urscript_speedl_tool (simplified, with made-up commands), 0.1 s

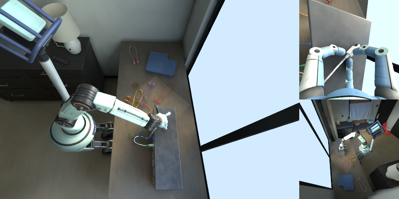R 155 961 329, 44 82 36, 87 -28 -40, 23, tips 0 -19 132, 17 10 132, -17 10 133. Base. Camera 1208, 4 89 45, 100 -5 0

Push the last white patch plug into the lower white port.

speedl(in_tool([-0.014, -0.002, 0.006, 0.00, 0.00, 0.00]), a=5)
rq_move(224)
set_thumb([0.000, 0.058, -0.005])
set_index([-0.043, -0.018, -0.002])
set_middle([0.041, -0.026, -0.001])
set_base([0.000, 0.000, 0.00])
